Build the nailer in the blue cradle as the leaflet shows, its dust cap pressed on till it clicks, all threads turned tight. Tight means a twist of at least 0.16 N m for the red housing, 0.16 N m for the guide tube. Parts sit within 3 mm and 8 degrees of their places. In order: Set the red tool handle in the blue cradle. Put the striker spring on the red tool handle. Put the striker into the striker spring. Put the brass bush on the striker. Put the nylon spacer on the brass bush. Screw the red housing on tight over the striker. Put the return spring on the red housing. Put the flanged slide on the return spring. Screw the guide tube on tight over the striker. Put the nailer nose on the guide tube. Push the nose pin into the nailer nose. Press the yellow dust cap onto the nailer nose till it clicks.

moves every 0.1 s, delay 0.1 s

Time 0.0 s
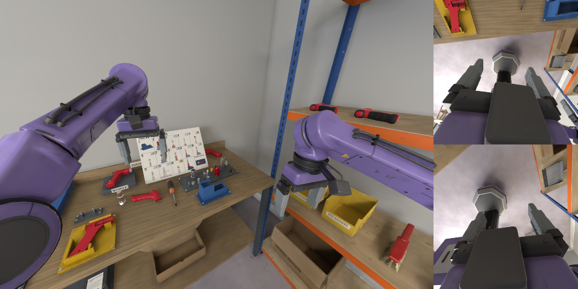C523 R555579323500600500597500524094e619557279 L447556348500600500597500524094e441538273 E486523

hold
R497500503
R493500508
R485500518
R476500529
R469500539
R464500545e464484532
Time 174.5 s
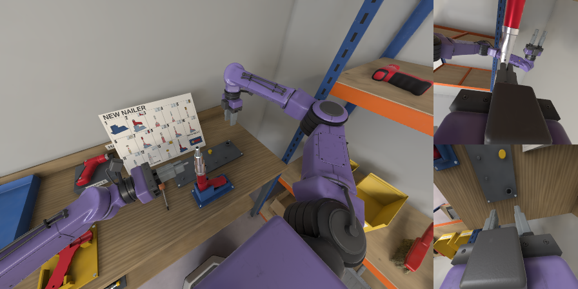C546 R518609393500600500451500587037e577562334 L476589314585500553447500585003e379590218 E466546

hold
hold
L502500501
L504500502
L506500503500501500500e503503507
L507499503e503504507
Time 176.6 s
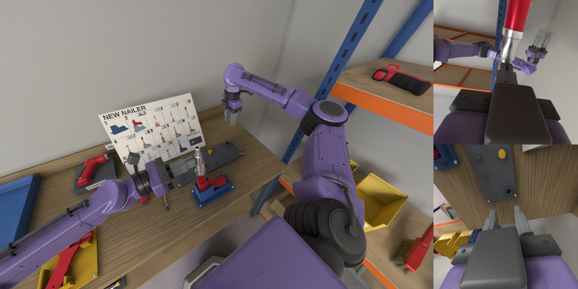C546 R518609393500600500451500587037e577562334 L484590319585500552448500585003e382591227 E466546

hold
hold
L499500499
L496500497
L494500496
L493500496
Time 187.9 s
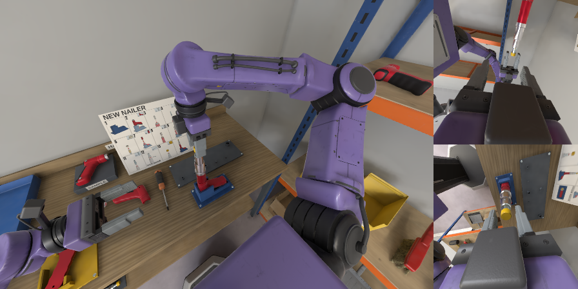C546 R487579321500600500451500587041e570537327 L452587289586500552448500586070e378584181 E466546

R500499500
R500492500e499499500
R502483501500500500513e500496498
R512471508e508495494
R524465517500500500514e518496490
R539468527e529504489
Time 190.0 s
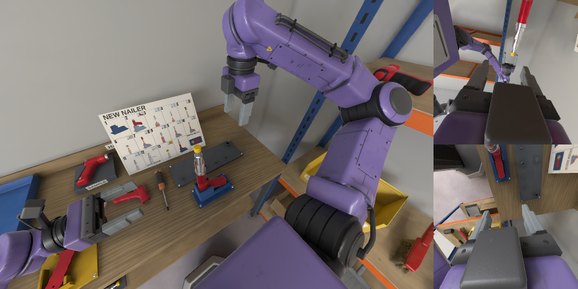C546 R516565341500600500451500587068e589544320 L452587289586500552448500586070e378584181 E466546

hold
hold
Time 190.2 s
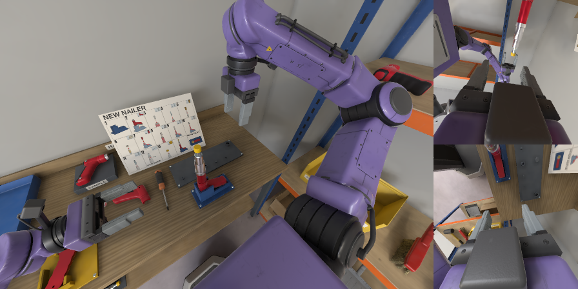C546 R516565341500600500451500587068e589544321 L452587289586500552448500586070e378584181 E466546

done
